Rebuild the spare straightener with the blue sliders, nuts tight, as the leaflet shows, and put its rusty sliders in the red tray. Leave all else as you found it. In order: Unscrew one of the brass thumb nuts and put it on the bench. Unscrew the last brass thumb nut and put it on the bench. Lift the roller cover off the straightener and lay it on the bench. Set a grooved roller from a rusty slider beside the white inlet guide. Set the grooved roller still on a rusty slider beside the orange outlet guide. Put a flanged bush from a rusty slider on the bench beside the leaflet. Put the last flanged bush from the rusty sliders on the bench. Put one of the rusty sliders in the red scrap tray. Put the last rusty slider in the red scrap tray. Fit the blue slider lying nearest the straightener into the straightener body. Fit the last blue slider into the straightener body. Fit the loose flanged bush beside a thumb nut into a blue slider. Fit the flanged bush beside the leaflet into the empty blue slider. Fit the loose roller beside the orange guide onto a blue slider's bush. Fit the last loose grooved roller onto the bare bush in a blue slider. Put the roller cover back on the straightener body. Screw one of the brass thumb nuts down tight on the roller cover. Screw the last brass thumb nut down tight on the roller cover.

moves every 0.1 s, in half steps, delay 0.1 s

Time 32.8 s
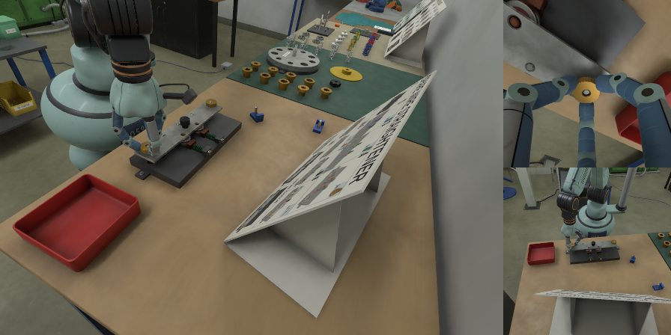C543 R457589354500600500473500404024t500480647i517509646m482510646e426471415

R496500500502390500500
R498500498500392500500
R498500498500390500500
R498500498500388500500
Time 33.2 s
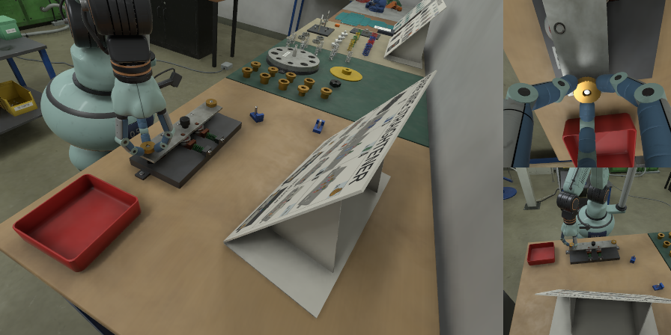C543 R456589354500600500554500416023t500480647i517509646m483510646e426471415

R498500498500390500500
R498500498500390500500i483489491m516490492
R498500498500390500500
R498500498500390500500
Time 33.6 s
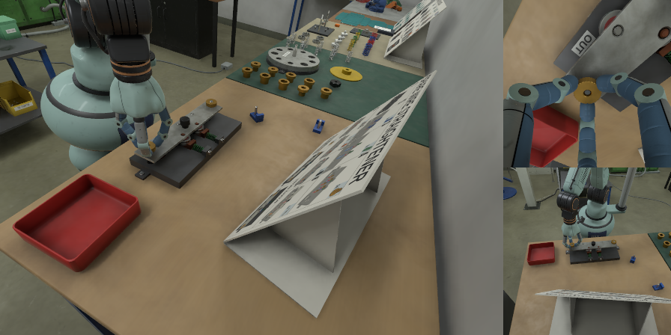C543 R456589354500600500599500483023t500481647i517510646m483510646e426471415

R498500498500390500500
R498500498500390500500
R500500498500390500500
R500500498500390500500
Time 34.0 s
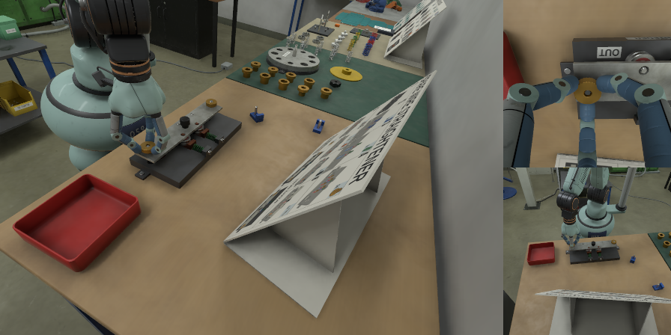C543 R456588354500600500578500562023t500481647i517510646m482511647e426470415

R500500498500390500500
R500500498500390500500
R500500498500390500500
R500500500500414500500
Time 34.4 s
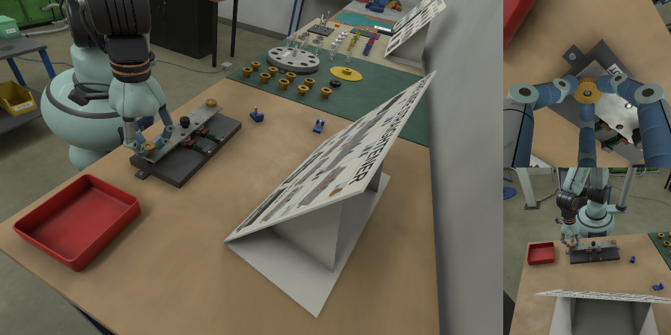C543 R456588354500600500507500600023t500481647i517510646m482511647e426471415

R500500500500458500500
hold
Ri484488490m518490490
hold
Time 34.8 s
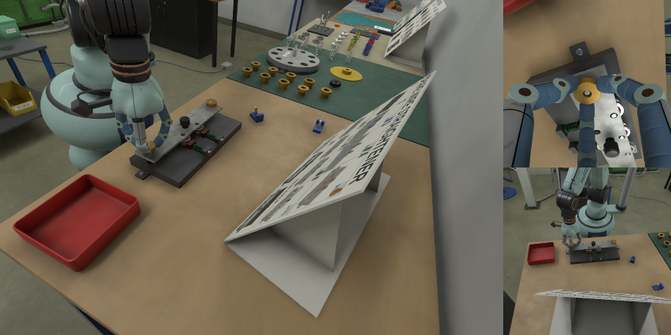C543 R456588354500600500478500597023t500481647i516510646m482510647e426471415

Rt500507497i492494496m509495496
R500500500500502500500t500501500i499500500m500500501
Rt500498500i502501500m498501500
R500502500500502502500t500496500i504502500m497502500
R500502500500526502500t500494499i506503500m495503499
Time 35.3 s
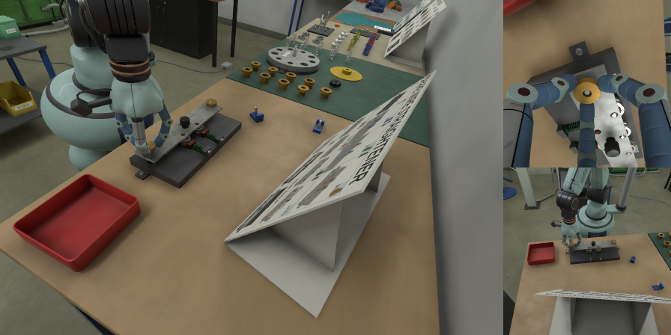C543 R456588354500600500479500598028t500479647i518511646m480511647e426470415

R500500500500568500500t500494499i505502500
R500500500500596500500t500497500i503501500m498501500
R500500500500606500500
R500500500498606500500m501500500
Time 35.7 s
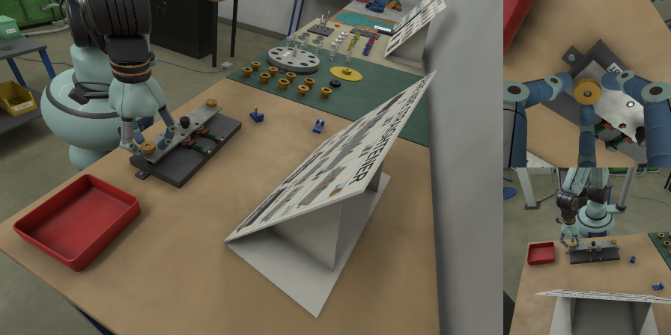C543 R456588354500600500532500595038t500473647i523513646m476514647e426471415

R500500500498604500500
R500500500500606500500
R500500500500608500500
R500500500500606500500
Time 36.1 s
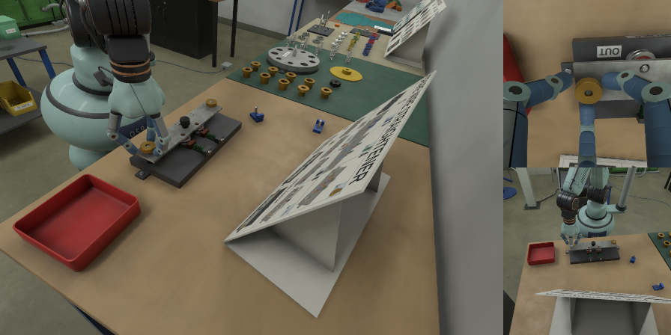C543 R456588354500600500591500542037t500473647i523513646m477514647e426471415

R500500500500604500500
R500500500500604500500
R500500500500606500500
R500500500500608500500
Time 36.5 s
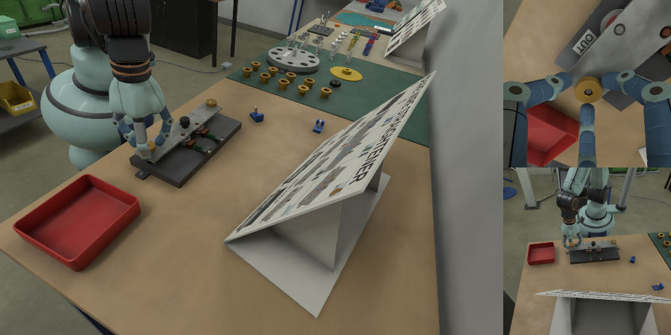C543 R456588354500600500593500464037t500473647i523513646m477514647e426471415

R500500500500606500500
R500500500500606500500
R500500500500606500500
R500500500498606500500
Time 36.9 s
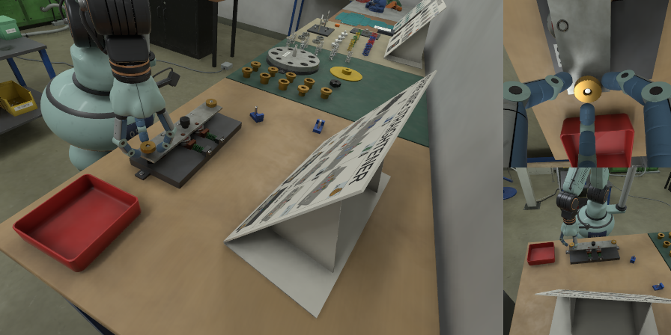C543 R456588354500600500538500408037t500473647i523513646m477514647e426471415

R500500500498606500500
R500500500500582500500
R500500500500540500500
hold
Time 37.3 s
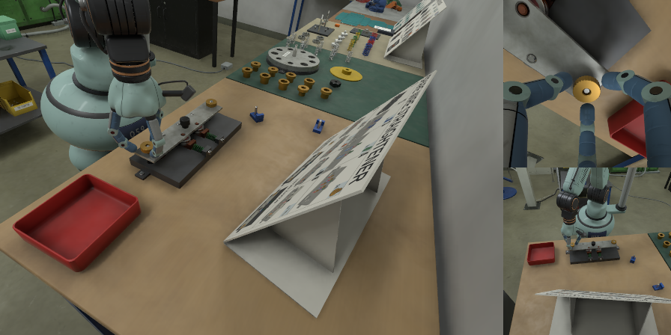C543 R456588354500600500473500404037t500473647i523513646m477514647e426471415

R500500500
hold
Rt500506500i496498500m504497500
hold
Rt500506500i496498500m504497500
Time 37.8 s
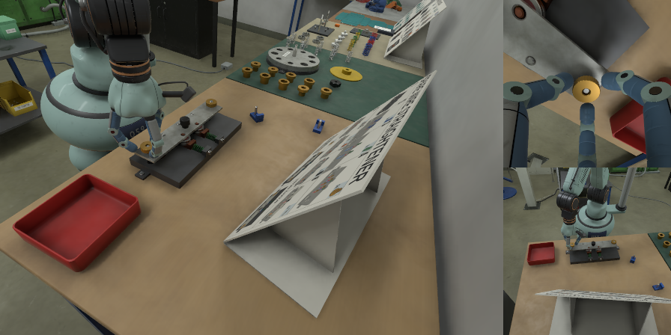C543 R456589354500600500472500404033t500476647i521512646m478513647e426471415

Rt500501500i496498500m505497500
Ri496498500m505497500
Rt500500499i501500500m505497500
Rt500505498i497498498m503498498
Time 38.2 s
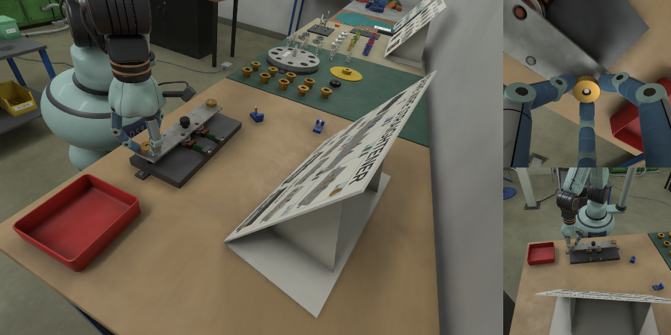C543 R456588354500600500472500404027t500477647i519511647m483510647e426471415

Rt500510496i490494495m509495495
Rt500513495i486492493m512493493
Ri487493494
R500500500500476500500m512493494
R500498500502432500500
R500498500502402500500
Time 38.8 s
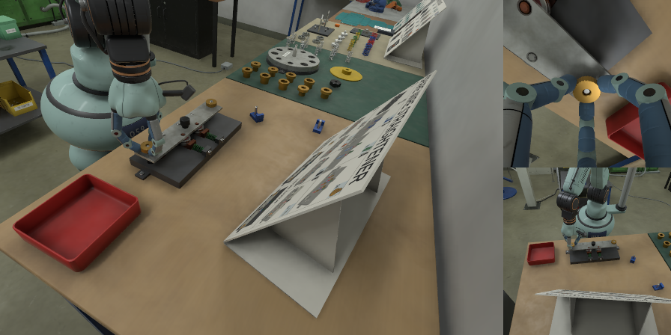C543 R456589354500600500486500401024t500479647i517511646m483509646e426471415

R500500500500396500500i488491494m513493493
R500498500500394498500t500513495i486490493m515492492
R500498500502394500500t500514494i484489492m517491491
R498500500500392500500i484488491m518491490
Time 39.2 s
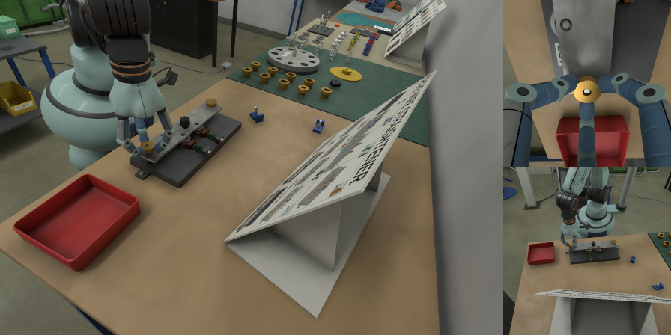C543 R456588354500600500561500421024t500480647i517511646m484509646e426471415

R498500500500394500500
R498498500500392500500
R500498500502394500500
R498500500502394500500
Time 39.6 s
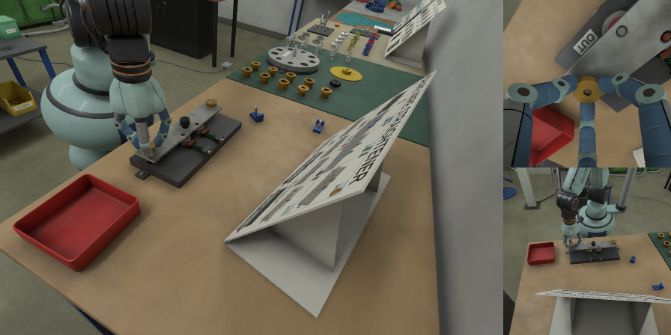C543 R456588354500600500599500490023t500480646i517511646m484510646e426471415

R498500500500394500500
R498498500500392498500
R498498500500394498500
R498500500500394500500
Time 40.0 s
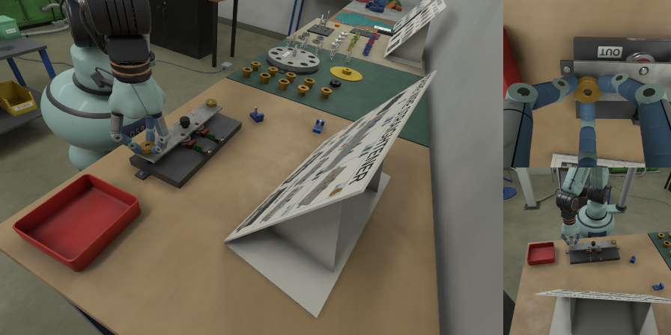C543 R456588354500600500576499565023t500480646i517511646m484510646e426471415

R498500500500394500500
R498500500500394500500
R498500498500394500500
R498494498500418500500
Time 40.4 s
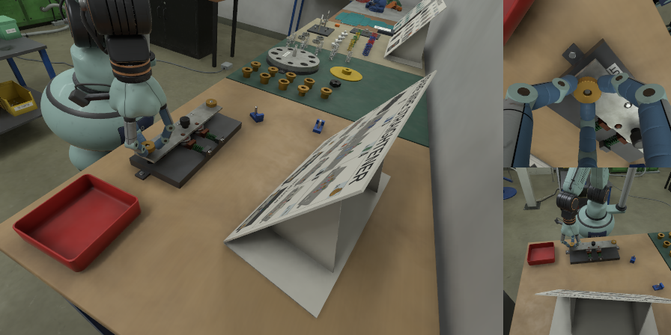C543 R456588354500600500506500600023t500480646i517511646m484510646e426471415

R498486498500460500500
R498482498
R498480498
R498484498500500500500
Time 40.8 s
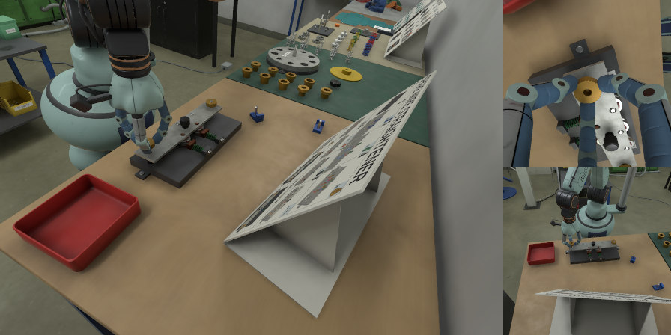C543 R456586354500600500478500597023t500480646i517511646m484510646e426470416

R500494500t500511495i485490492m515491492
Rt500509496i488492494m512492494
hold
hold
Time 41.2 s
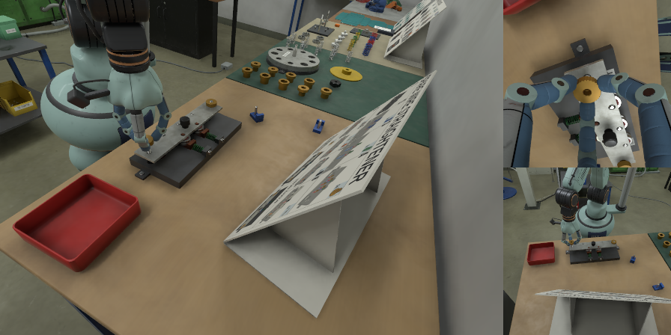C543 R456584354500600500477500597024t500479647i518510646m484509646e425470417

R504496494500520500500t500510496m512493494
R511492485498540500500
R524492469498556500500
R535494454500568500500t500512495i486491492m514492492
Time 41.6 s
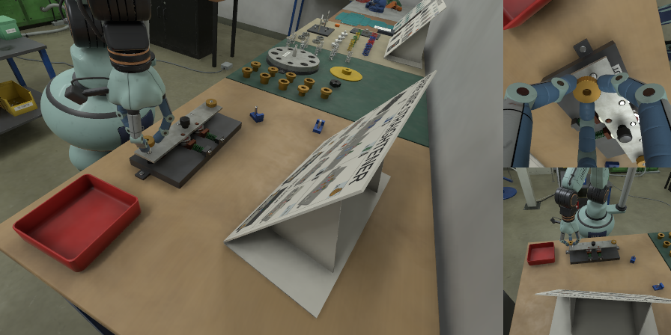C543 R458583351500600500498500600024t500479647i518510646m484509646e426470416

R548498439500574500500t500513494i484490491m516491491
R557500427500574500500t500514493i483489490m517490490
R559504424500574500500
R559510424498574500500t500514494
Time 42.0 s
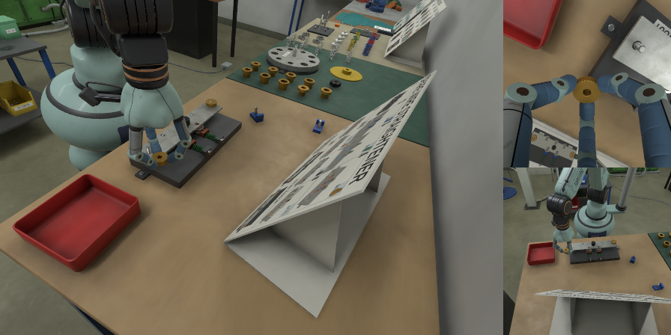C543 R469583338500600500551500586023t500480646i517510646m484509646e432475406

R548532437498574500500
R537552452498572498500
R522560473498560498500
R509558489498548500500
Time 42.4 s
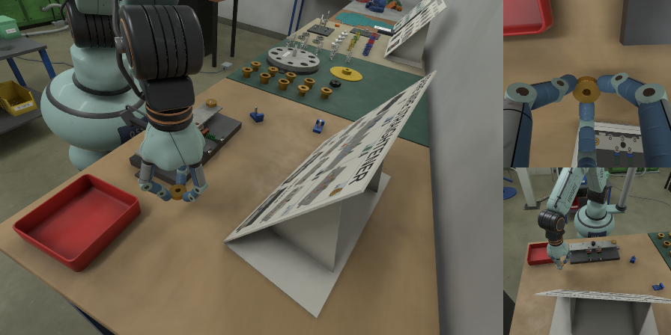C543 R479591325500600500588500547023t500479647i517510646m484509646e440485393

R502544496498528500500
R500526500
R500516502t500512495i486491493m515493493
R500514502t500510496i489492494m512494494
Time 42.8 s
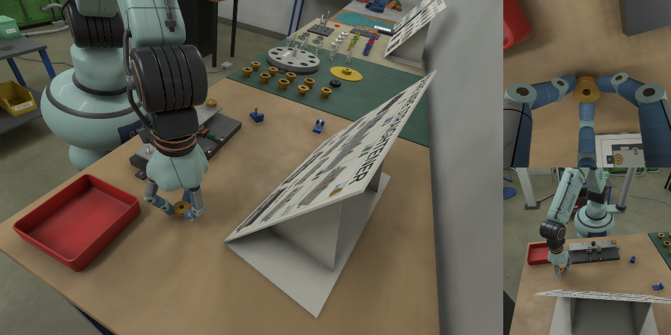C543 R479600324500600500595500531023t500479647i517510646m484509646e443489388

hold
hold
Ri488492494
hold
Rt500508497i491494496m509495496
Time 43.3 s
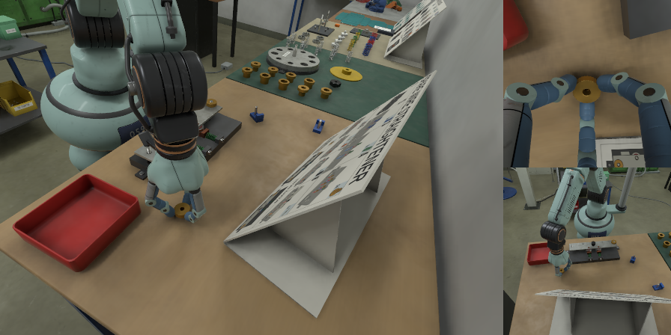C543 R479601324500600500595500532024t500479647i518510646m484509646e443490388

Rt500503499i497498499m503498499
Rt500499500i501500500m499501500
Rt500497500i503501500m497502500
Rt500495500i504502500m496502500
Rt500492500i507504500m492504500
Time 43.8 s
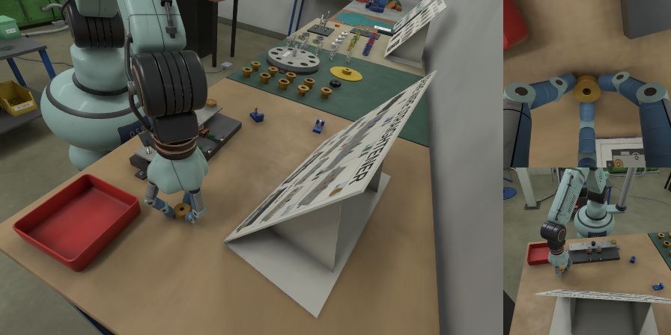C543 R479601324500600500595500532028t500477647i519511647m482510647e443490388

Rt500495500i505503500m494504500
Ri503502500
Rm498501500
hold
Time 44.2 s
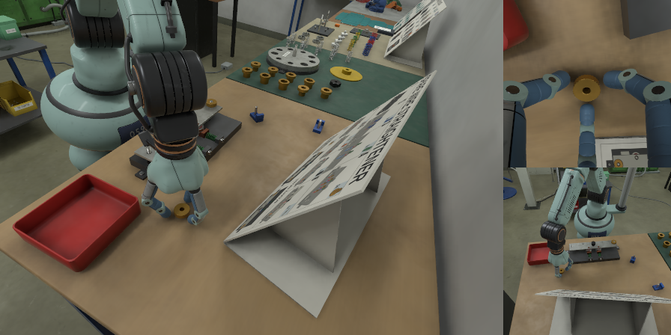C543 R479601324500600500595500532041t500471647i525514647m476514647e443490388

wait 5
R500498500
hold
R500496500
R500490500
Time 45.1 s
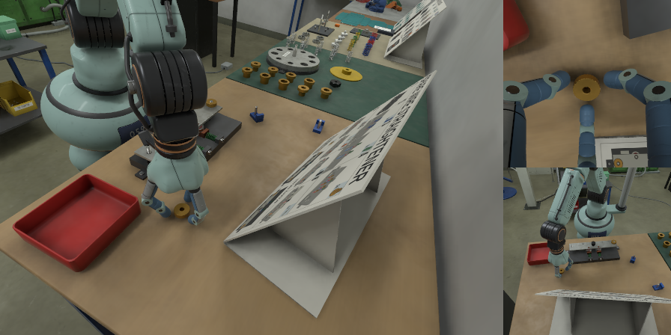C543 R479601324500600500595500532042t500471647i525514647m475514647e443490388

R500482500
R500476500500504500500
R500466500500524500500
R500454506500546500500
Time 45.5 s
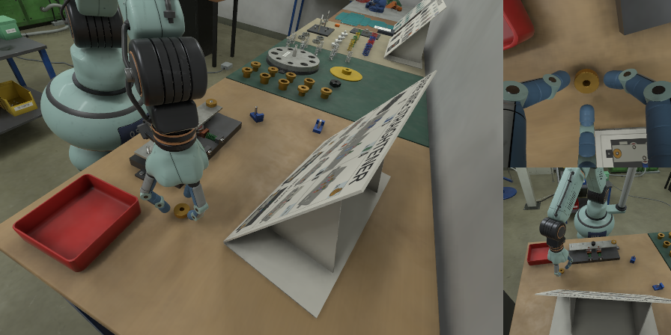C543 R479596324500600500596500528042t500471647i525514647m475514647e442488389

R501444518500570500500
R502442532500584500500
R503452554502592500500
R504470570502592500500
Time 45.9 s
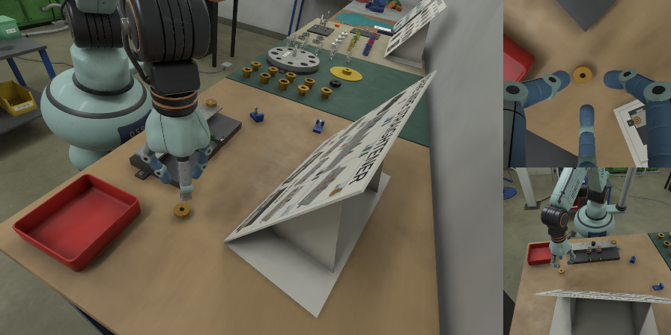C543 R480584330500600499597500474042t500471647i525514647m475514647e439483396

R503486582500592500500
R503496586500592500500
R504500588502594500500
R505500586502592500500
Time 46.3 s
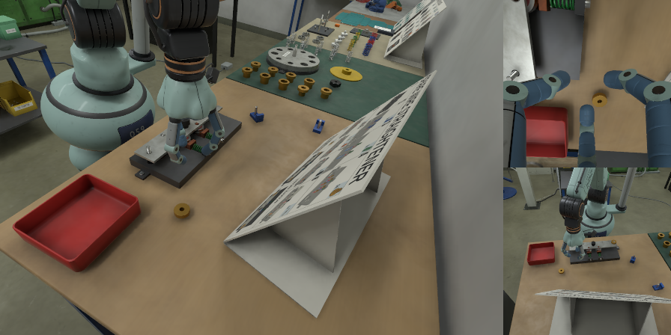C543 R480581348500600499557499418042t500471647i525514647m475514647e435476408

R504500588500592500500
R504500588500594500500
R505500586502594500500
R503502586502592500500
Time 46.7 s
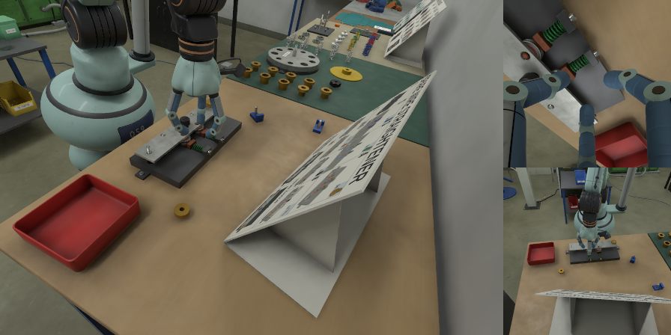C543 R481581367500600499489499401042t500471647i525514647m475514647e430471418

R503502586502592500500
R504500588500594498500
R505500586500592498500
R505500586502592500500
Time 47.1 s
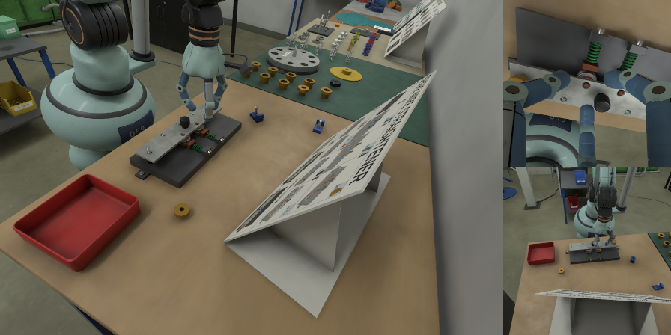C543 R482582387500600499427499431042t500471647i525514647m475514647e424468426

R505502580502592500500
R503508572502590500500
R502516556502580500500
R502522538502560500500
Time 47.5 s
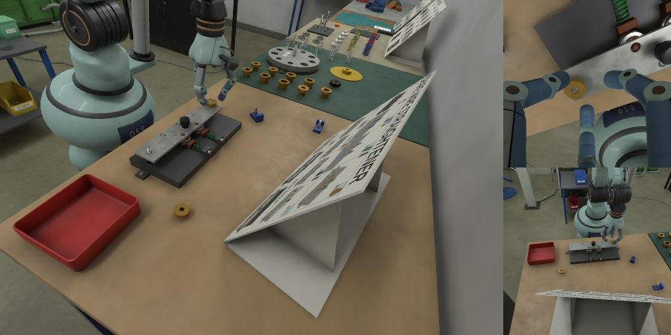C543 R483583404500600499400500491042t500471647i525514647m475514647e419466430

R501526520500534498500
R500524506
R500518500
R500514498502500500500
